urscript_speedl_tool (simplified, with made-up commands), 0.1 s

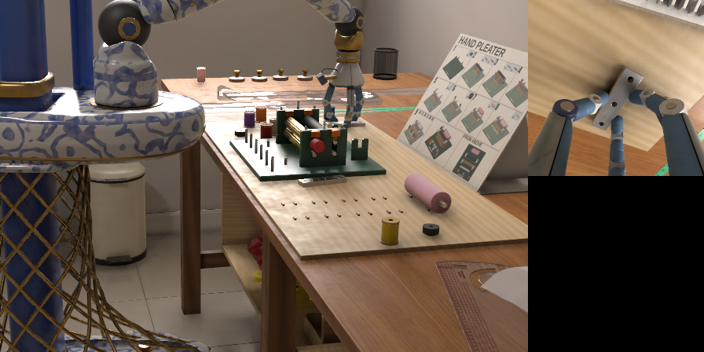R 218 512 2212, 0 100 -1, -17 1 99, 34, tips 0 -20 149, 22 15 148, -23 16 148. Base. Camera 1338, 1 29 96, 100 -2 0

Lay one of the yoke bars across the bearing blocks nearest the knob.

speedl(in_tool([0.002, -0.004, -0.037, 0.00, 0.00, 0.00]), a=5)
rq_move(222)
set_thumb([0.000, 0.000, 0.000])
set_index([0.000, 0.000, 0.000])
set_middle([0.000, 0.000, 0.000])
set_base([0.000, 0.000, 0.00])
